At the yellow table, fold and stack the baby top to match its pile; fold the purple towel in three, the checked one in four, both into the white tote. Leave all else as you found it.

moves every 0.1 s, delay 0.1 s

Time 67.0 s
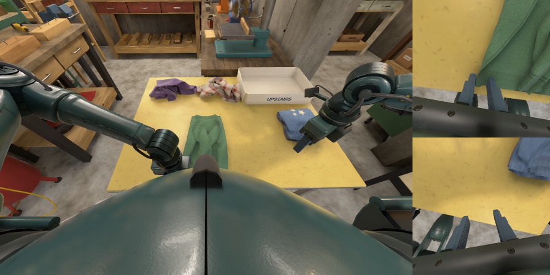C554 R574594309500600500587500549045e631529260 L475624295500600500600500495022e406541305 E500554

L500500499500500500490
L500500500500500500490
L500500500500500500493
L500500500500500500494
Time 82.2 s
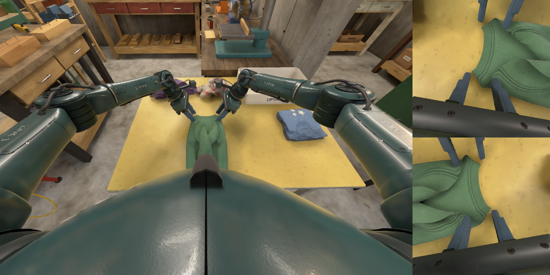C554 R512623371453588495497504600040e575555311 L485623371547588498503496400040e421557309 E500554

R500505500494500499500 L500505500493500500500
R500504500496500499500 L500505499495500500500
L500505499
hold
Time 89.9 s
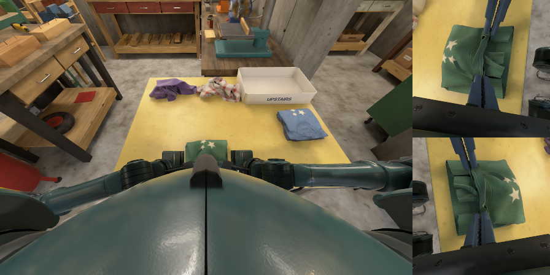C554 R513618304452576544498449586003e614574274 L488618303547575546501551414003e391592255 E500554

hold
hold
hold
hold
R499500499 Le503503495
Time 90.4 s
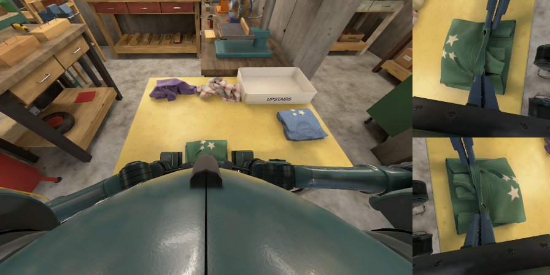C554 R513619304452576544498449586003e615574273 L487619303546576546502551414003e392594252 E500554

Re498504497 L500499499
L500500499e503503495
hold
hold
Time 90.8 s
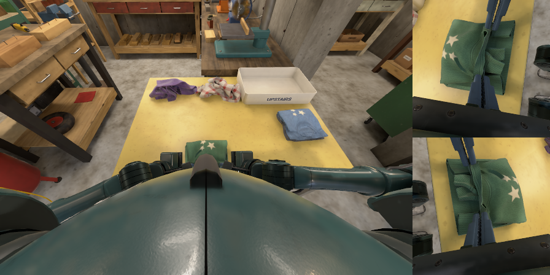C554 R513619304452576544498449586003e614575272 L487619303546576546502551414003e393595250 E500554

L500500500
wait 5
R500499500500500499512 L500499500500500500512
R500499500500500499519 L500499500500500500519
R499498500498500500500 L500498500498500500500
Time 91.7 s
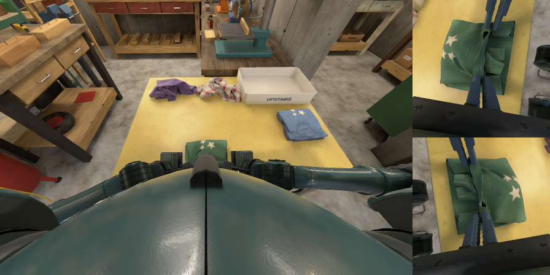C554 R513619304452576544497449586011e614575272 L487619303546576546502551414010e393595250 E500554

R500498500496500500500 L500498500496500500500
R502497500495500500500 L499497500495500500500
R503497500494500500500 L497497500494500500500
R505495500493500500500 L495495500493500500500
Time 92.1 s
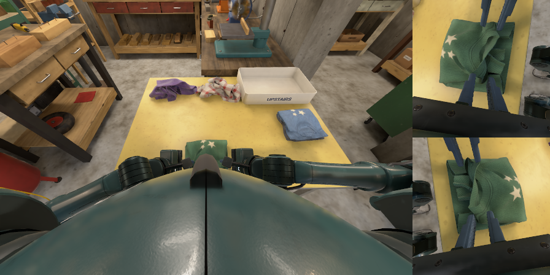C554 R513617303452579538497455589022e615573274 L486617303546579541502545411022e393594253 E500554

R507492500492500500500 L492493501492500500500
R511489500489500500500 L489489501489500500500
R514486501486501500504 L487486501486499500504
R513488502487506500500 L488489502487494500500
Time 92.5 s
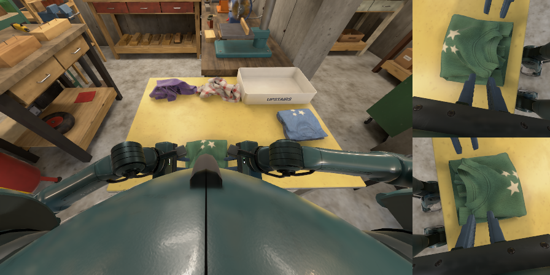C554 R517614303453584527497468595022e617568275 L482613303546583530502532405022e392592256 E500554

R510493503489511499507 L489493503489489500507
R509495503490513499500 L490495504490487501500
R509496504491514499500 L491496504491486501500
R510497504492514498500 L492496504491486501500
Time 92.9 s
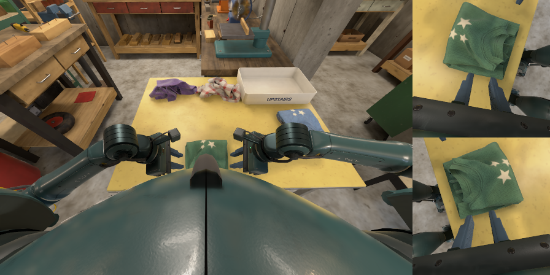C554 R522610305457588520513484598030e619564276 L478610304542588522518516403030e391590260 E500554

R509496504491515498505 L492496504491486501505
R508496504491514499500 L492497504492486501500
R508497504492514499503 L493498504492486501503
R508498504492514499500 L494498504491486501500
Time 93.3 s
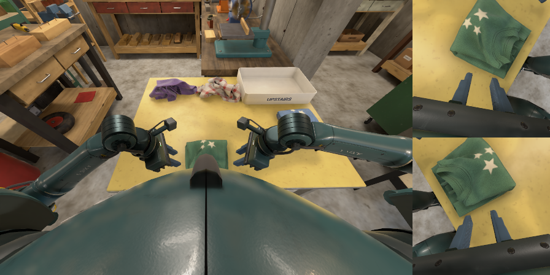C554 R526608307464592517536497593038e619562277 L474608306536591518541502409038e394591264 E500554

R506498505491514499503 L494497504491486501503
R506498505491514499500 L494497505491486502500
R506498504492514498500 L494499504491486502503e504499509
R505498505492514498500 L495499504492486501500e499493510
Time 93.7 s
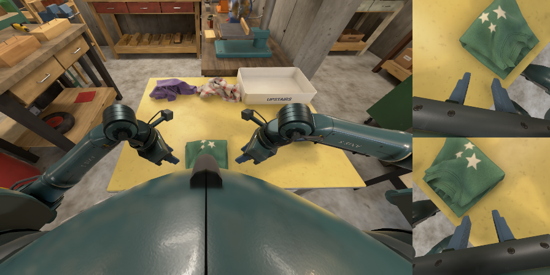C554 R529608308468594512553507585041e618562278 L472607308531594513557492418043e396591266 E500554

R504498505491514499505 L496499504492486501500e496490511
R504499505491514499500 L496499504491486501500e496489512
R504500505492514499503 L497499504491486501505e496489512
R502500505492514499500 L498499505491486501500e497489512
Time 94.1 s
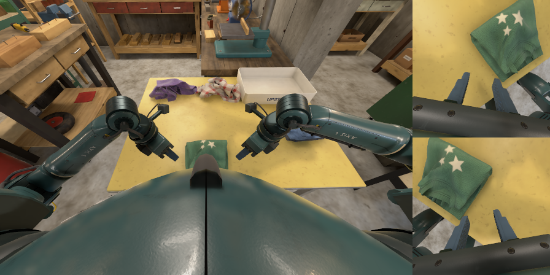C554 R531607311472596506570516570049e616562280 L470607310528596507573484434048e395588271 E500554

R502499505492513498500 L498500505492486501500e497489511
R501500504493511499500 L499500503494489501500e497491508
R501500503496507499500 L499500502496493500500
R501500501498503500500 L500500501498497500500
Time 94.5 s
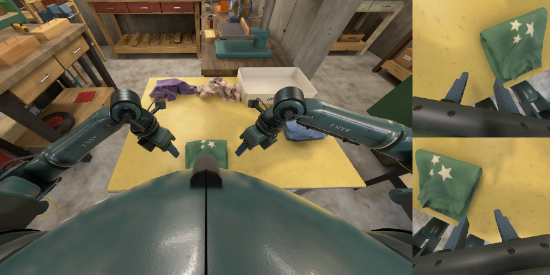C554 R531607313474597500582522553049e614563283 L469607311526597501585478451049e394583276 E500554

R500500500 L500500500
hold
hold
R496500500499503500500 L504500500499497499500
R491501500498506501500 L509500500498494499500
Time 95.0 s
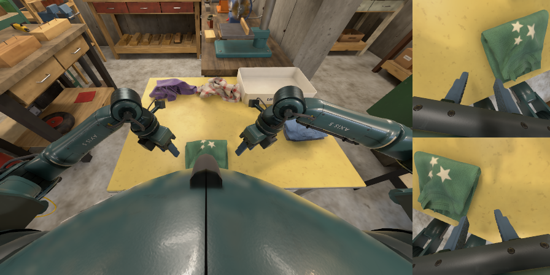C554 R531607313474597499582523552049e614563283 L469607311526597501585478452049e395583276 E500554

R486501500497510502500 L514501500497490498500
R482501500496514503500e491504508 L518502500496486497500
R482502500496515504500 L518503500495485496500
R483503500495515504500 L517503500495485496500
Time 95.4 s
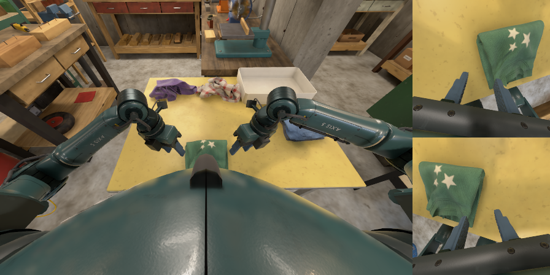C554 R525607313470596499589528536049e610565286 L476607311530596500591472469049e400587277 E500554

R486504500495516503500 L514503501496485496500
R488504500496516503497 L511504501496485496497
R491506500496515504500 L509506500495484496500
R494507500496514504500 L506507500496485497500
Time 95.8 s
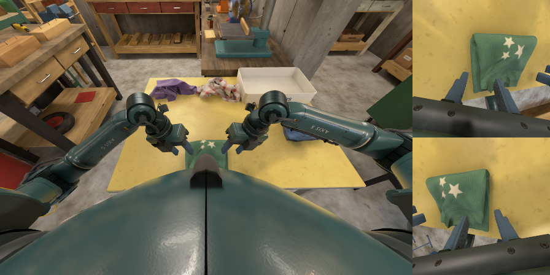C554 R519609313466594500593534514046e608568287 L481609312535594501593466490047e403590277 E500554

R498512500497510502500 L503511500498491498500
R500517499 L501516500499496499500
R500521500 L500521500
R500522500500500500500 L500522500
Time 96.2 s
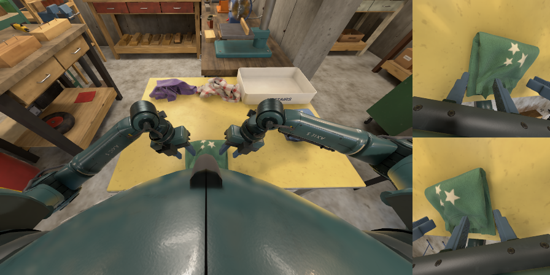C554 R518614313463593500593537499046e608571284 L483614312537593502593463505046e403593273 E500554

R500518500 L500519499
R500513499 L499513500
R500507499 L499507500
R500503500 L500503500
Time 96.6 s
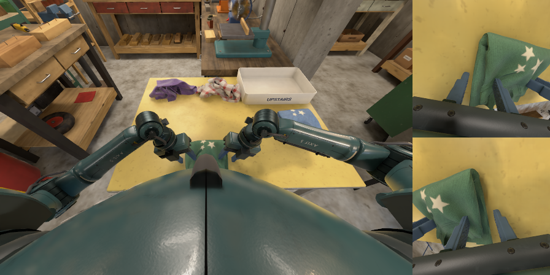C554 R518622313463593500593537499046e608574282 L483622312537593502593463506046e403594270 E500554

hold
hold
hold
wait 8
R499502501500500500494 L501501500500500500494
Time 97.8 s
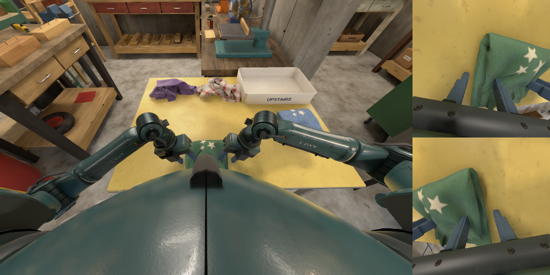C554 R518622312463593500593537499046e607574282 L483623312537593502593463506046e403595269 E500554

R498502501500500500488 L502502500500500500488
R496503501 L503502500
R496502500500500501492 L503502500500500500494
R496502500 L504501500
